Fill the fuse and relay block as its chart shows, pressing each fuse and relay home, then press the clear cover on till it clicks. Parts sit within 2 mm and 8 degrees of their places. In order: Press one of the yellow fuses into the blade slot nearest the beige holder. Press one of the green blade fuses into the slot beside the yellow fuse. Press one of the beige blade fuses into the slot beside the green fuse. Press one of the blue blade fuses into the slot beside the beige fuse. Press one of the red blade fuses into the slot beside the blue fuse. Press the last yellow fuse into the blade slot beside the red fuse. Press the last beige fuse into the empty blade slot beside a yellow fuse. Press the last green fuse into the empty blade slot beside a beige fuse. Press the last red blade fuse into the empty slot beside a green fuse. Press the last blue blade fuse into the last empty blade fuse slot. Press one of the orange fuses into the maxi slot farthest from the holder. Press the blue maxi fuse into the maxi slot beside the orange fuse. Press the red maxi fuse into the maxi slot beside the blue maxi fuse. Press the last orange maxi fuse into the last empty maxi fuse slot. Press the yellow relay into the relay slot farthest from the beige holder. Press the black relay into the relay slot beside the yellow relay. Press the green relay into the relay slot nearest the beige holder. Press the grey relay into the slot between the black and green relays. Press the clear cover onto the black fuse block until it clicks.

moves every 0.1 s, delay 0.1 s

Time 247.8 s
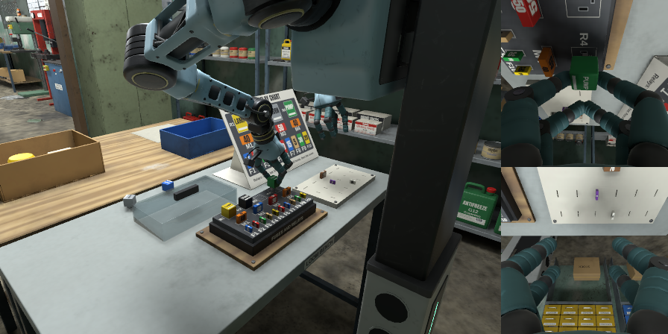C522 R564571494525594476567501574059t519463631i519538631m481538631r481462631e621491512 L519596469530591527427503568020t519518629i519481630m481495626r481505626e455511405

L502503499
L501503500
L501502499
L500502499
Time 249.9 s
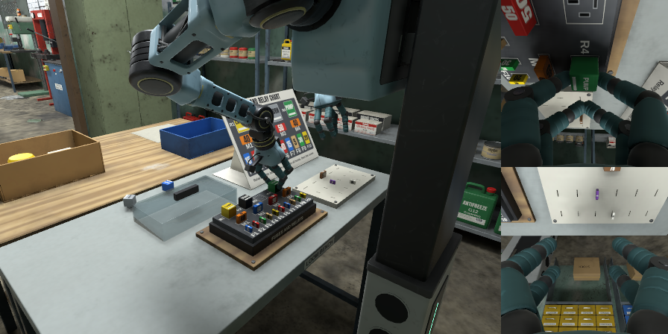C522 R564571494525594476567501574059t519463631i519538631m481538631r481462631e621491512 L519600469530592527427503568020t518518629i519481630m481495626r481505626e457514405

L500499498t500502500i500498500m500498500r500502500
L500498498t500504500i500496500m500496500r500504500
L500498498t500504500i500497500m500497500r500504500
L500496498t500499500i500501500m500500499r500500499
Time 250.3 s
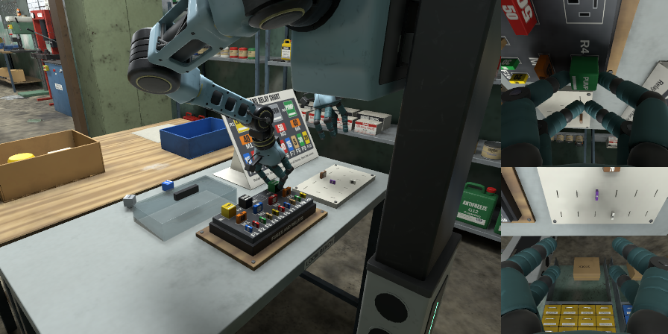C522 R564571494525594476567501574059t519463631i519538631m481538631r481462631e621492512 L519600469530591527427503568027t518522629i519478630m481492626r481508626e457513405

L499487499500501500500t500504501i500496501m500487503r500513503
L498477499500503500500m500484504r500515504
L493472498501510500500t500505502i500495501m500484504r500516504
L487473497501517499500t500503501m500490502r500511502
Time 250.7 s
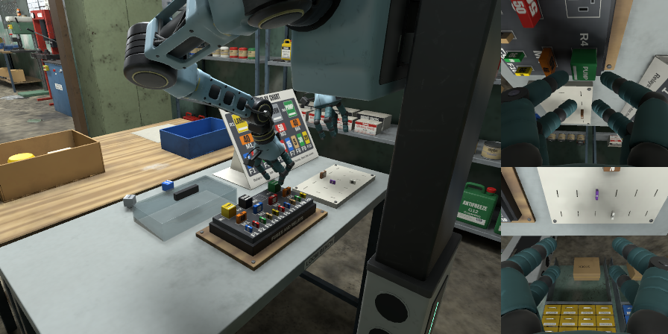C522 R564571494525594476567501574059t519463631i519538631m481538631r481462631e621491512 L519595469531591527429503570034t518525630i519475631m481481629r481519629e455511405

L479481497501521499500m500494501r500506501
L474488497500523499500
L472495497500523499500r500502501
L473497497500523499500t500501500
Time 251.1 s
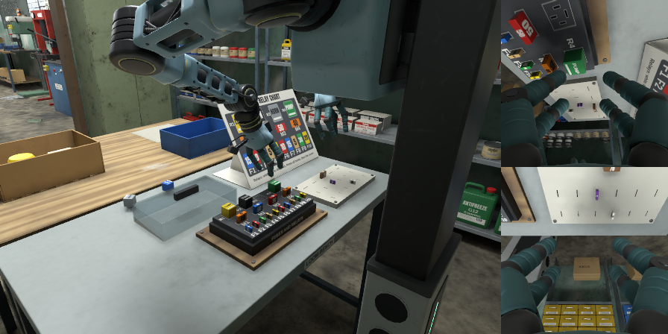C522 R564571494525594476567501574059t519463631i519538631m481538631r481462631e621491512 L511589468537591519449503586038t518527631i519472631m481473631r481527631e451504403

L474499496501523499500
L475500496501523500500
L475500496501523500500
L477500496500523500500
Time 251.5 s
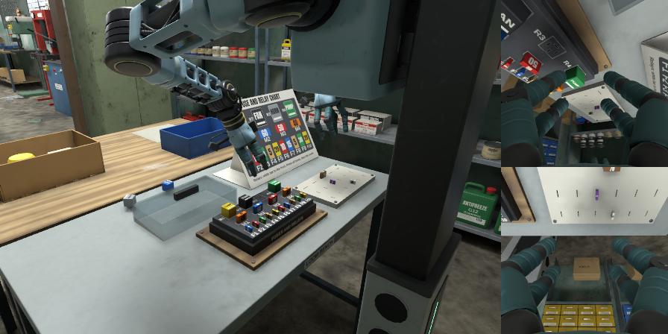C522 R564571494525594476567501574059t519463631i519538631m481538631r481462631e621491512 L502588467542591508475503597039t518528631i519472631m481473631r481528631e449505400

L478499497500523499500
L479500496500522499500
L479499497501522499500
L480500496501523500500
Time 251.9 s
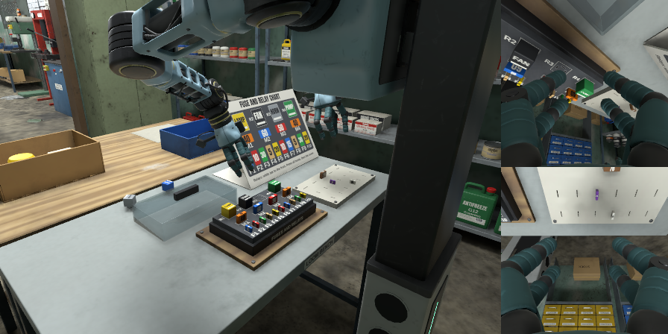C522 R564571494525594476567501574059t519463631i519538631m481538631r481462631e621491512 L495588466543590498499503600039t518528631i519472631m481473631r481528631e450506401

L481499497500523500500
L481500496500523500500
L481499496500522500500
L481500496500522500500
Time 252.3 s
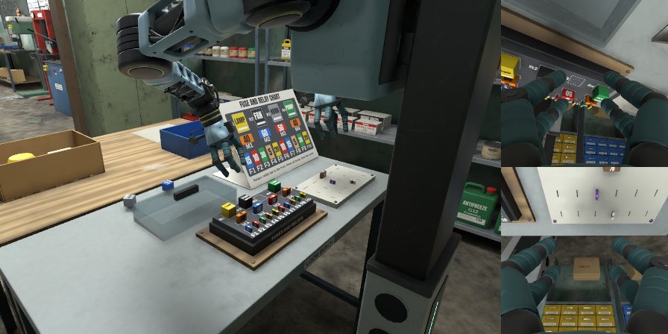C522 R564571494525594476567501574059t519463631i519538631m481538631r481462631e621491512 L487588465542590484530502595039t518528631i519472631m481473631r481528631e453507404

L482499497500523500500
L482500497500523499500
L483499497500523499500
L483500496500522500500
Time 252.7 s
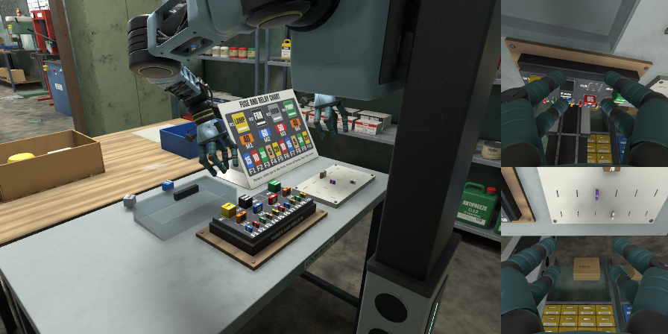C522 R564571494525594476567501574059t519463631i519538631m481538631r481462631e621491512 L481588464537589475553502585039t518528631i519472631m481473631r481528631e456507408

L483499496500522500500
L483499497500523500500
L483499498500523500500
L483500498500523500500
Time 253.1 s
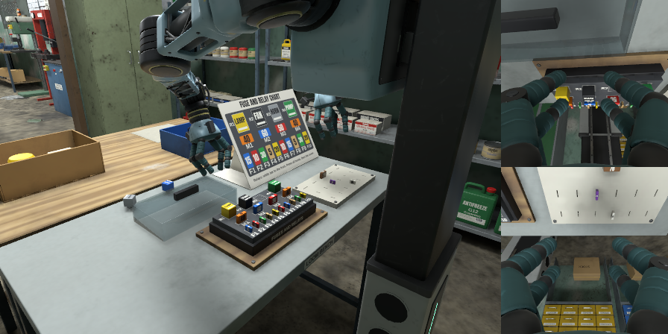C522 R564571494525594476567501574059t519463631i519538631m481538631r481462631e621491512 L474588463529589464577501564039t518528631i519472631m481473631r481528631e460507412

L483500497499522500500
L483499497499523500500
L483499497500523500500
L483499498500523500500
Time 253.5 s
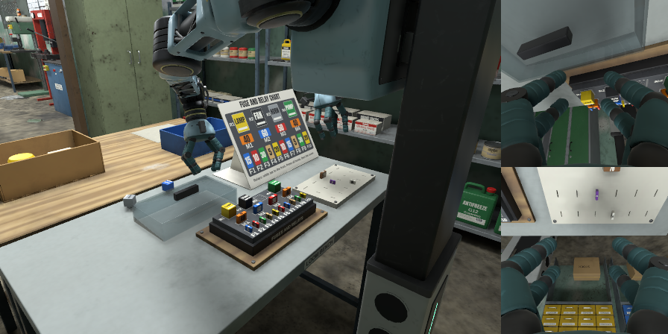C522 R564571494525594476567501574059t519463631i519538631m481538631r481462631e621491512 L467588463518588457591501540039t518528631i519472631m481473631r481528631e465507417

L483499498500522501500
L483499498499522501500
L483499498499523500500
L483499498499523500500
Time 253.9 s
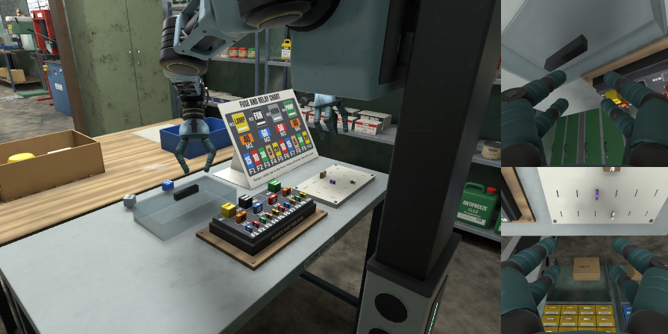C522 R564571494525594476567501574059t519463631i519538631m481538631r481462631e621491512 L461588462505588453599501514039t518528631i519472631m481473631r481528631e468507419

L483499498500523500500
L482499498500523501500
L482499498500522500500
L483500498499522500500
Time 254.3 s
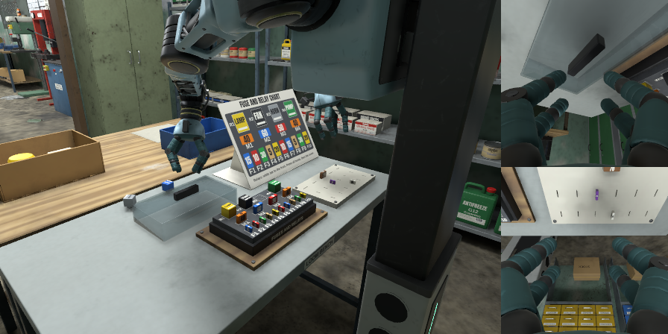C522 R564571494525594476567501574059t519463631i519538631m481538631r481462631e621491512 L454588462492588453599501485039t518528631i519472631m481473631r481528631e469506420

L483500499499523500500
L483499499499523501500
L482499499500523501500
L482499499500522500500
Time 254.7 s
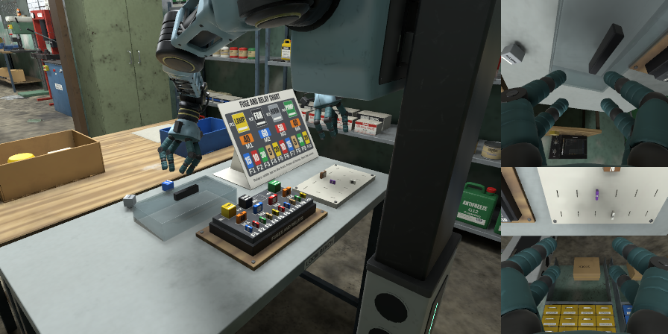C522 R564571494525594476567501574059t519463631i519538631m481538631r481462631e621491512 L447588463479587456591501458039t518528631i519472631m481473631r481528631e467505419

L482499498499522500500
L481499499499523500500
L480499499500523501500
L480499499500523500500
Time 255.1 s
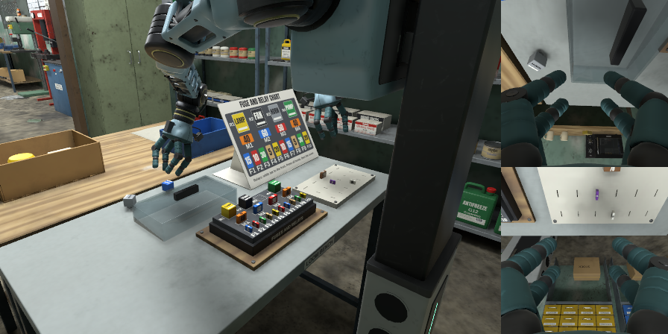C522 R564571494525594476567501574059t519463631i519538631m481538631r481462631e621491512 L440588463467587462576500434039t518528631i519472631m481473631r481528631e463502417

L480499499500522501500
L480499499499522501500
L479499500499522501500
L478499500500522500500
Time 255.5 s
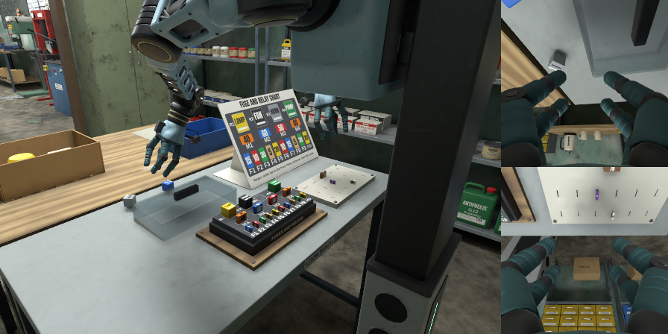C522 R564571494525594476567501574059t519463631i519538631m481538631r481462631e621491512 L433588464457586473555501416039t518528631i519472631m481473631r481528631e459500414

L478500500500523500500
L476499500500523500500e487496487
L475499500500523501500e487498485
L474500500500522501500
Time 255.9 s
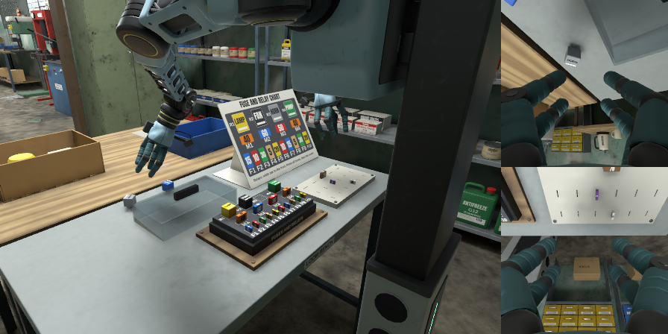C522 R564571494525594476567501574059t519463631i519538631m481538631r481462631e621491512 L424588465451586485529500404039t518528631i519472631m481473631r481528631e454497410

L474502500500523501500
L473505499500523501500
L473510500500523501500
L475515499500522501500
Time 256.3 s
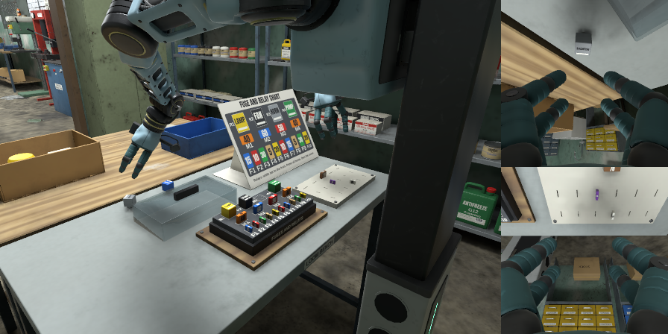C522 R564571494525594476567501574059t519463631i519538631m481538631r481462631e621491512 L415589465448585499501500400039t518528631i519472631m481473631r481528631e450496405

L480522500500521501500
L485527499501519500500
L491529499501512500500
L496526499501506500500
